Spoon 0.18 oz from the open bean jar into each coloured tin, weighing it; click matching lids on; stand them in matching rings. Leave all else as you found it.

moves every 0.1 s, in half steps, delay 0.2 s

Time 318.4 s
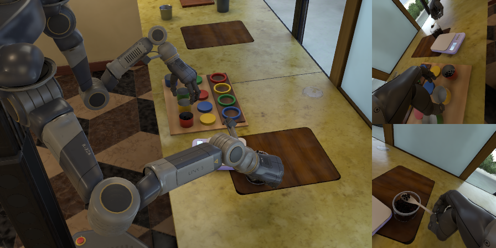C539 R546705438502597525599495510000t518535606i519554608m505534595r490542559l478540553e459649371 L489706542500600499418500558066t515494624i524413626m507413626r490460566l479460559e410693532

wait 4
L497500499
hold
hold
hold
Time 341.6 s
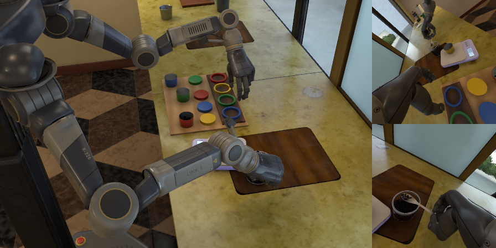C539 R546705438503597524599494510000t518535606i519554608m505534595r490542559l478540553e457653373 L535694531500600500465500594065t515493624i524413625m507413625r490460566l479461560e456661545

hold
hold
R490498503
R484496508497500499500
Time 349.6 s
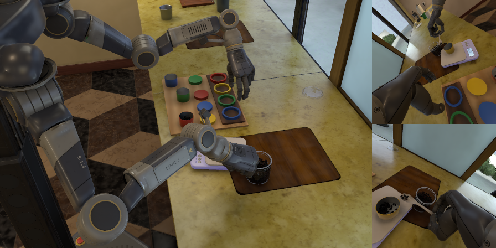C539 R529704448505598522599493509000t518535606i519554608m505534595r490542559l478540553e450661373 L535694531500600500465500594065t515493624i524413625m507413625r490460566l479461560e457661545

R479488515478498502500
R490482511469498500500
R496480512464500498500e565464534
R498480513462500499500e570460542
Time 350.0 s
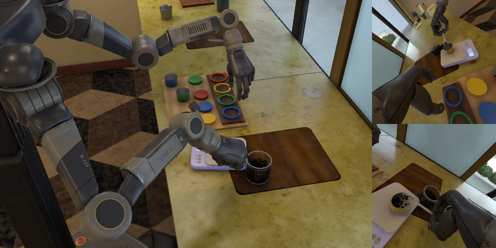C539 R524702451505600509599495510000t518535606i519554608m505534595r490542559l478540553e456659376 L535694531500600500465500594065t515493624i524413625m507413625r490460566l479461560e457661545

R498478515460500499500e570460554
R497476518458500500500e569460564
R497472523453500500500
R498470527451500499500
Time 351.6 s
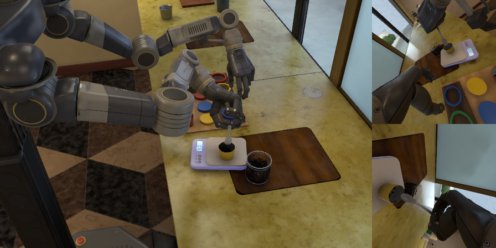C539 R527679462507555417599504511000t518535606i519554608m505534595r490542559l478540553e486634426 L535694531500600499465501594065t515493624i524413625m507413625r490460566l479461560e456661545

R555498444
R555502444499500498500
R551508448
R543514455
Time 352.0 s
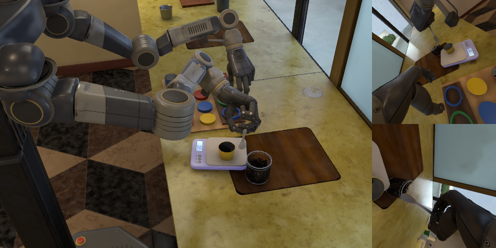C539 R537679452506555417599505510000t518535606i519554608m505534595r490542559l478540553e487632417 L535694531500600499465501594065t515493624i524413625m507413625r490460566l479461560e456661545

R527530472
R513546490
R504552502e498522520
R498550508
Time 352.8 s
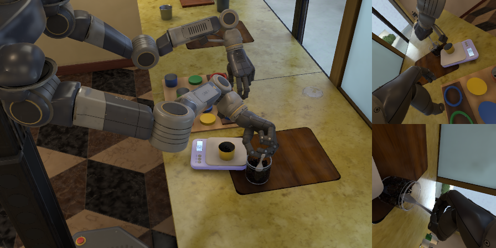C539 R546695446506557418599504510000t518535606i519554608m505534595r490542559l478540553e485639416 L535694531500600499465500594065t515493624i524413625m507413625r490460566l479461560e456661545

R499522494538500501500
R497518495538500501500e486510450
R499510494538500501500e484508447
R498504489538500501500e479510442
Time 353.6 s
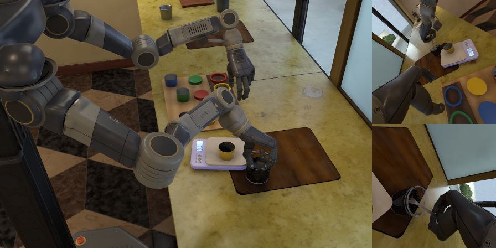C539 R546703444506591459599499512000t518535606i519554608m505534595r490542559l478540553e476645392 L535694531500600499465500594065t515493624i524413625m507413625r490460566l479461560e456661545

R498498478537500499500
R498500478538500501500e460518456
R498504480538500501500
R497506483538500501500
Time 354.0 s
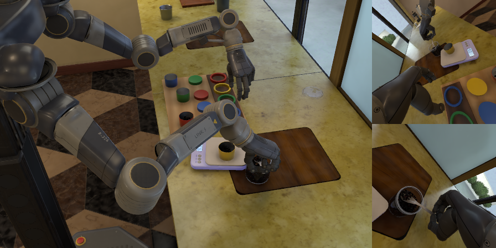C539 R546703440505599490599496511000t518535606i519554608m505534595r490542559l478540553e467650380 L535694531500600499465500594065t515493624i524413625m507413625r490460566l479461560e456661545

R497508488536500502500
R498506492533500501500
R498506497526500501500
R499502498516500500500
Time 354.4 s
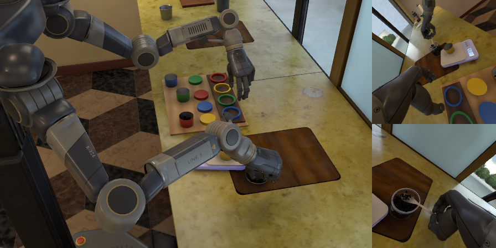C539 R546704438505599515599494509000t518535606i519554608m505534595r490542559l478540553e457656375 L535694531500600500465500594065t515493624i524413625m507413625r490460566l479461560e456661545

R497500499509500499500
hold
hold
hold
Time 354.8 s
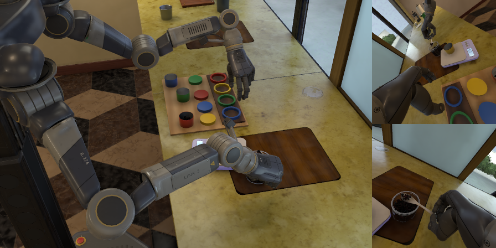C539 R546705438505596526599493509000t518535606i519554608m505534595r490542559l478540553e454658374 L535694531500600500465500594065t515493624i524413625m507413625r490460566l479461560e456661545

hold
hold
L492500484
L488502461500494500500
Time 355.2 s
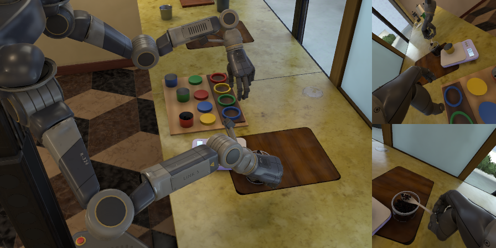C539 R546705438505597526599493509000t518535606i519554608m505534595r490542559l478540553e455658374 L535694531500600500465500594065t515493624i524413625m507413625r490460566l479461560e456661545

L481506430500484500500
L476510405500476500500
L472514391500470500500
L471516387500466500500
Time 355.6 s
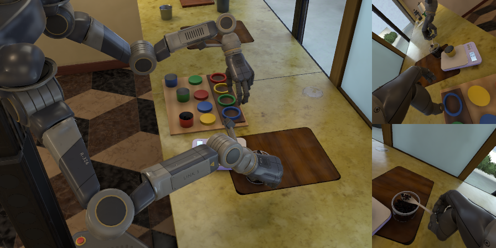C539 R546705438505597526599493509000t518535606i519554608m505534595r490542559l478540553e455658374 L533695519500600500458500591065t515493624i524413625m507413625r490460566l479461560e451669538

L473516385500464500500
L474516387500464500500
L474514394500468500500
L475510408499474498500
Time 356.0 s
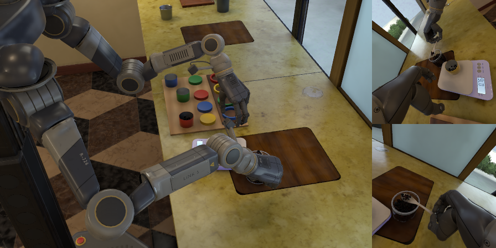C539 R546705438505597526599493509000t518535606i519554608m505534595r490542559l478540553e455658374 L527699494500600500436500577065t515493624i524413625m507413625r490460566l479461560e442679528

L481506434499484498500
L489502462
L493500485498498501500
hold
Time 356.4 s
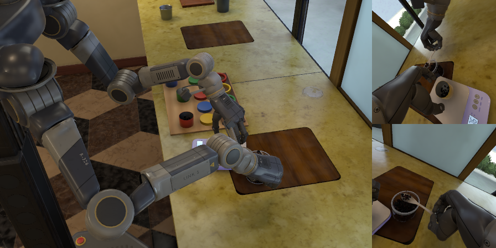C539 R546705438505597526599493509000t518535606i519554608m505534595r490542559l478540553e455658374 L523701476500600500424500565065t515493624i524413625m507413625r490460566l479461560e439681522

hold
hold
hold
hold
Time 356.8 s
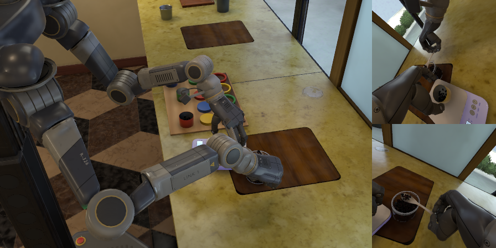C539 R546705438505597526599493509000t518535606i519554608m505534595r490542559l478540553e455658374 L523701475500600500424500565065t515493624i524413625m507413625r490460566l479461560e439681522

hold
L498498504
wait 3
L498508501
L498520501
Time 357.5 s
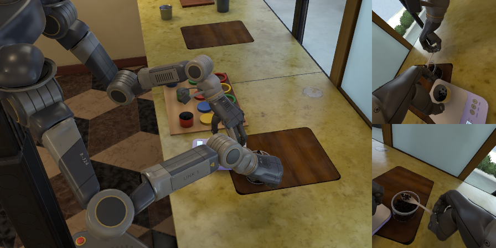C539 R546705438505597526599493509000t518535606i519554608m505534595r490542559l478540553e455658374 L523701475500600500424500565065t515493624i524413625m507413625r490460566l479461560e439681522

L497534502
L497542502
L498534501
L498520501
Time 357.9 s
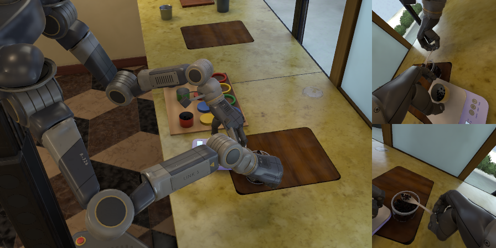C539 R546705438505597526599493509000t518535606i519554608m505534595r490542559l478540553e455658374 L523708475500600500424500565065t515493624i524413625m507413625r490460566l479461560e437682522

L497508502
hold
hold
L498498501
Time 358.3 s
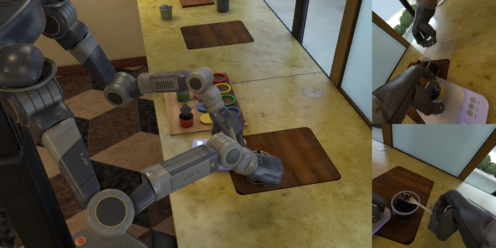C539 R546705438505597526599493509000t518535606i519554608m505534595r490542559l478540553e455658374 L523711475500600500424500565065t515493624i524413625m507413625r490460566l479461560e436683522

Lt500496500i500504500m500504500
Lt500495500i500505500m500505500
Lt500495500i500505500m500505500
Lt500496500i500505500m500505500
Lt500496500i500505500m500505500
Lt500496500i500505500m500505500
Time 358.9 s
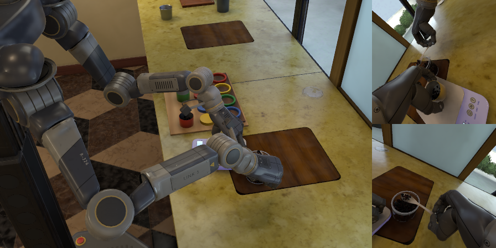C539 R546705438505597526599493509000t518535606i519554608m505534595r490542559l478540553e455658374 L523711475500600500424500565054t515488624i524419625m507419625r490460566l479461560e436683522

Lt500496500i500505500m500505500
Lt500501500i500505500m500502500
Lt500498500i500501500
Lt500493499i500501499m500502499r500500499l500500499
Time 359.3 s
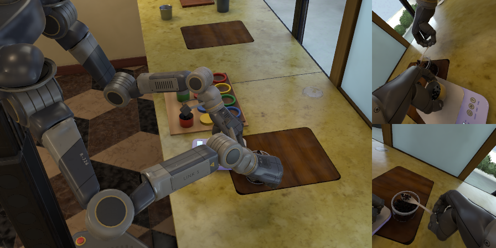C539 R546705438505597526599493509000t518535606i519554608m505534595r490542559l478540553e455658374 L523711475500600500424500565048t515486625i524424626m507423626r490460566l479461560e436683522

Lt501487498i499503499m499505498r500500497l501500497
Li499505499
L497496502t501488499i499506500m500507499r500500497l501499497
L497488502t500489499m500507499r500500497l501500497
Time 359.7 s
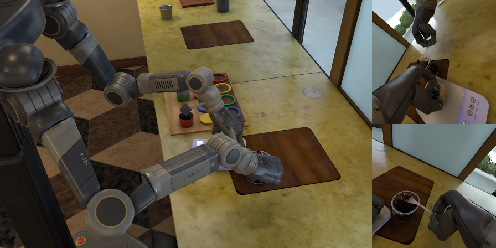C539 R546705438505597526599493509000t518535606i519554608m505534595r490542559l478540553e455658374 L523711475500600500424500565046t515484624i524424625m506423625r490460564l479461558e436683522

L497478507l500500498
L489464521i500506499r500500497l500500498
L476456542
L463466571500498500500r500499497l500499498
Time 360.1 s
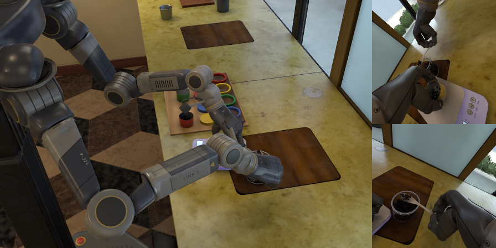C539 R546705438505597526599493509000t518535606i519554608m505534595r490542559l478540553e455658374 L522708476500600500424500565046t515485624i523425626m506424625r491460561l479461555e436683523

L452480594500496500500t501487498i499507499m500507498l500499498
L446492605500496500500
L444496608501496502500r499499499l500499499
L442500609501496502500
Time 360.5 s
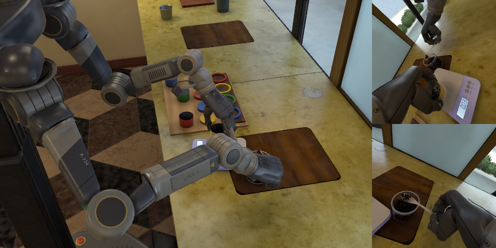C539 R546705438505597526599493509000t518535606i519554608m505534595r490542559l478540553e455658374 L512701495501600500422501563045t515485624i524425625m506424625r491459557l479460552e428687528

L442500609500496500500
L445500610501496502500r500499499l500499499
L445502610501496502500
L446506605500496500500
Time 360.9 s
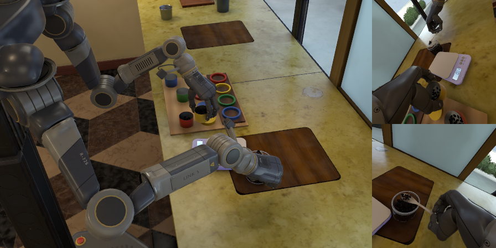C539 R546705438505597526599493509000t518535606i519554608m505534595r490542559l478540553e455658374 L500701519501600500420500560045t515485624i524425625m506424625r490458557l478459552e417691532

L452514594
L463528571501498502500
L476544545
L487550522
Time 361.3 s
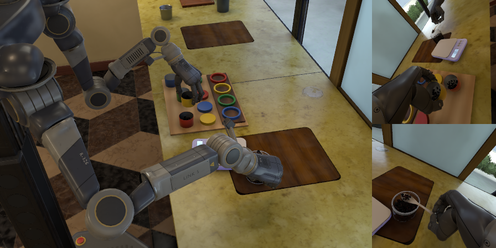C539 R546705438505597526599493509000t518535606i519554608m505534595r490542559l478540553e455658374 L490705539501600500419501558045t515485624i524425625m506424625r490458556l478458551e410692532

L495550508
L498536501
L497520499
hold
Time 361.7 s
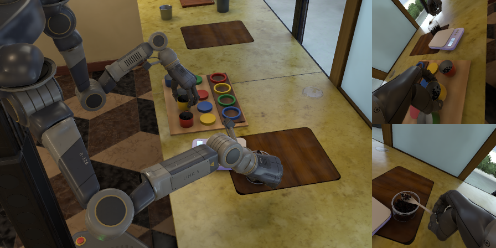C539 R546705438505597526599493509000t518535606i519554608m505534595r490542559l478540553e455658374 L489715542500600500419500558045t515485624i524425625m506424625r490458556l478458551e406693530

L498500501
hold
hold
hold
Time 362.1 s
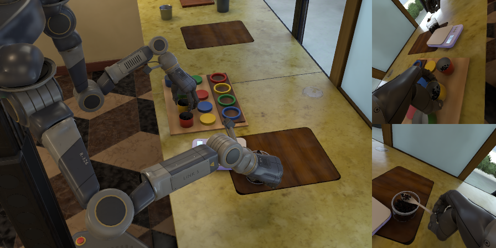C539 R546705438505597526599493509000t518535606i519554608m505534595r490542559l478540553e455658374 L489716542500600500419500558045t515485624i524425625m506424625r490458556l478458551e406693530

hold
Lr500499500
Lt501489499i500504499m500505499r500500501l500501501
Lt500497500i500497500m500498500r500501502l501502503
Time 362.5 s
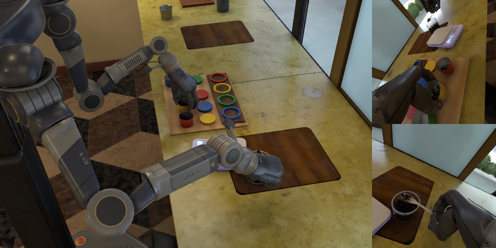C539 R546705438505597526599493509000t518535606i519554608m505534595r490542559l478540553e455658374 L489716542500600500419500558045t515485624i524425625m506424625r490457556l478458551e406693530

Lt500506500i500490500m500491500r500502505l501502506
Lt500508500i500489500m500490500r500502508l501502507
Lt500509500i500491500m500491500r500501507
Lt500504500i500496500m500496500
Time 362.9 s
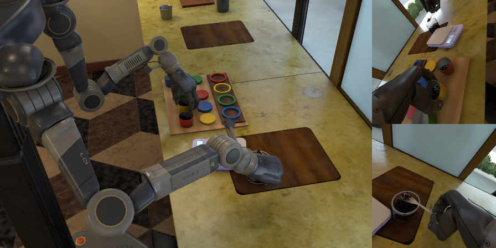C539 R546705438505597526599493509000t518535606i519554608m505534595r490542559l478540553e455658374 L489716542500600500419500558061t515491624i524415625m506415625r490460563l479461558e406693530

Li500499500m500499500l500500501
hold
L498496501
L497492499
L498482501
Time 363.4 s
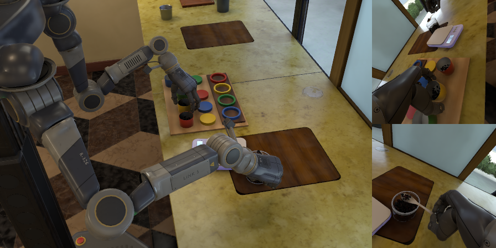C539 R546705438505597526599493509000t518535606i519554608m505534595r490542559l478540553e455658374 L489716542500600500419500558066t515493624i524413626m506413625r490460566l479461559e406693530

L498468504
L497456518
L495452538500502500500
L493464558500504500500
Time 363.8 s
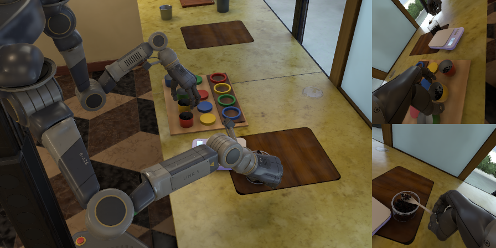C539 R546705438505597526599493509000t518535606i519554608m505534595r490542559l478540553e455658374 L489708545500600500419500558066t515493624i524413626m506413625r490460566l479461559e409693532

L490486573500506500500
L491500566
L494506544
L497506523500502500500
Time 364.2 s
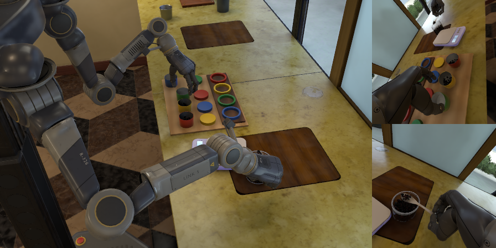C539 R546705438505597526599493509000t518535606i519554608m505534595r490542559l478540553e455658374 L487705558500600500421500561066t515493624i524413625m506413625r490460566l479461559e415691538

L498502508
hold
hold
hold
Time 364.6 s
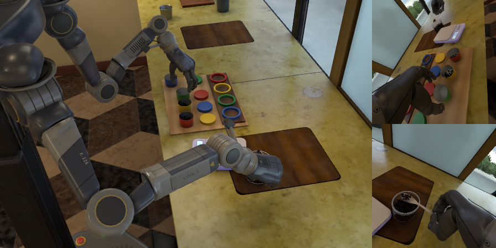C539 R546705438505597526599493509000t518535606i519554608m505534595r490542559l478540553e455658374 L487706561500600500421500561066t515493624i524413625m506413625r490460566l479461559e416690539

hold
R498498501 L499500498
hold
L499500498
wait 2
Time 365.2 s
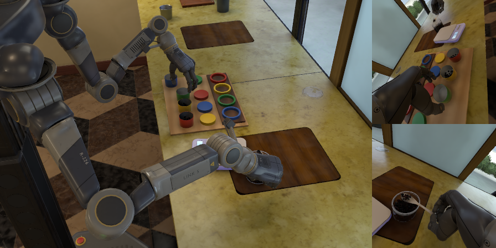C539 R546705438505597526599493509000t518535606i519554608m505534595r490542559l478540553e455658374 L487706561500600500421500561066t515493624i524413625m506413625r490460566l479461559e416690538

L497500499
L497510499
L497520502
L497534502
L497542499500498500500
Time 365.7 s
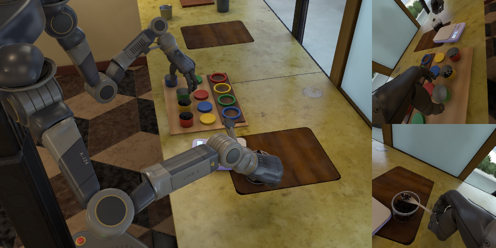C539 R546705438505597526599493509000t518535606i519554608m505534595r490542559l478540553e455658374 L487709561500600500421500561066t515493624i524413625m506413625r490460566l479461559e415691538

L497534499
L497520499
hold
hold
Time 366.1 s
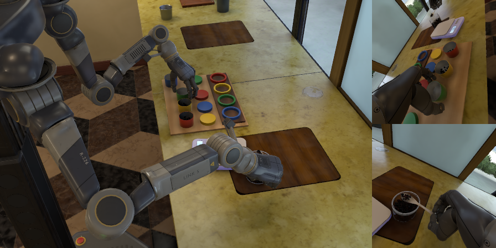C539 R546705438505597526599493509000t518535606i519554608m505534595r490542559l478540553e455658374 L487716561500600500421500561066t515493624i524413625m506413625r490460566l479461559e412692536

L498500501
hold
Lt500495500i500504500m500504500
Li500505500m500505500
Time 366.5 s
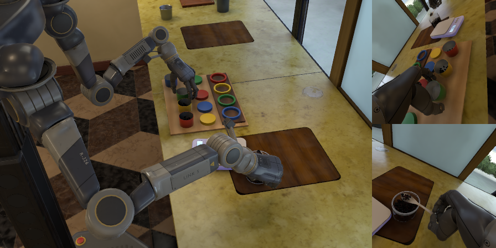C539 R546705438505597526599493509000t518535606i519554608m505534595r490542559l478540553e455658374 L487716561500600500421500561065t515493624i524413625m506413625r490460566l479461559e412692536

Lt500495500m500505500
Lt500496500i500505500m500505500
Lt500496500i500505500m500505500
Lt500496500i500505500m500505500
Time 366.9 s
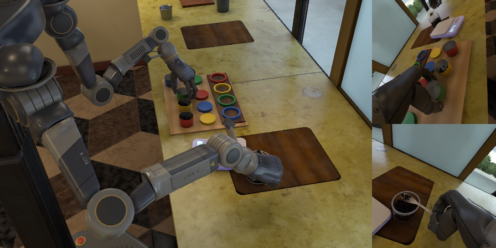C539 R546705438505597526599493509000t518535606i519554608m505534595r490542559l478540553e455658374 L487716561500600500421500561054t515488624i524418626m506419625r490460566l479461559e412692536

Lt500496500i500505500m500505500
Lt500501500i500505500m500501500
Li500505500
Lt500496499i500501499m500502499
Lt501489499i499502499m500504499r500500498l500499498
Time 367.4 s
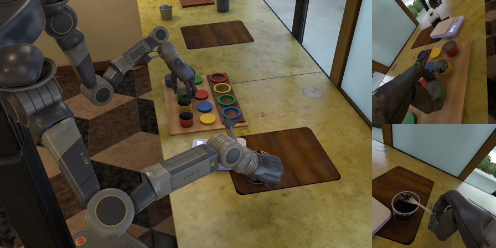C539 R546705438505597526599493509000t518535606i519554608m505534595r490542559l478540553e455658374 L487716561500600500421500561048t515487624i524425626m506423626r490460566l479461559e412692536

Lt501485498i499504499m500506498r500500497l501500497
L497496499t501488499m500506499r500500497l501499497
L497488499i500506500r500500497l501499498
L498478501r500500497l500500498
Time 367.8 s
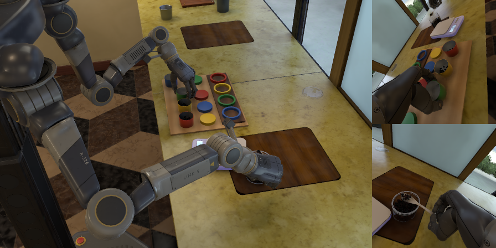C539 R546705438505597526599493509000t518535606i519554608m505534595r490542559l478540553e455658374 L487716561500600500421500561046t515484624i524424625m506423625r490460563l479461557e412692536

L500460500r500500497l500500498
L501444495
L508442474t500488499r500499497l500499498
L516448453500498500500
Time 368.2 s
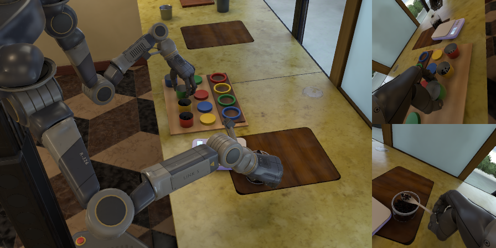C539 R546705438505597526599493509000t518535606i519554608m505534595r490542559l478540553e455658374 L487710560500600500421500561046t515485624i524425626m506424625r490460560l479460554e415691538

L528464427500494500500
L538482405498490501500r499499498l500499498
L541494394498488501500
L543498393500488500500
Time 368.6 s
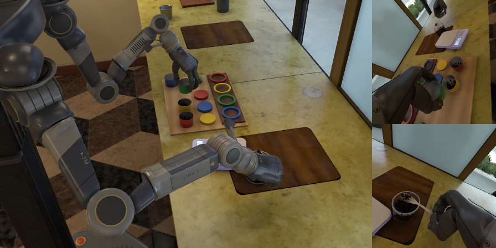C539 R546705438505597526599493509000t518535606i519554608m505534595r490542559l478540553e455658374 L493700548500600500419500558045t515485625i524425626m506423625r490459558l479459553e417691536

L543500393499488498500r500498499
L543498393499488498500
L542498391499488498500
L542498391499488498500
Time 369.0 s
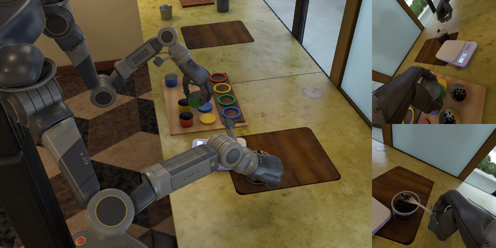C539 R546705438505597526599493509000t518535606i519554608m505534595r490542559l478540553e455658374 L504700520499600500413499550045t515484625i524425626m506423625r490457556l478458551e419690531

L543500393500488500500
L543498393500488500500
L542500395499488498500
L538504400499490498500
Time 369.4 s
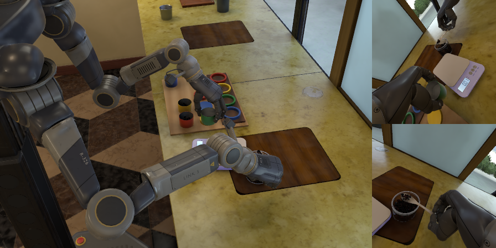C539 R546705438505597526599493509000t518535606i519554608m505534595r490542559l478540553e455658374 L514700496499600500409499541045t515484625i524425626m506423625r490457556l478458551e428687527

L531514416499492498500
L525526436499494498500
L515538463
L505542485
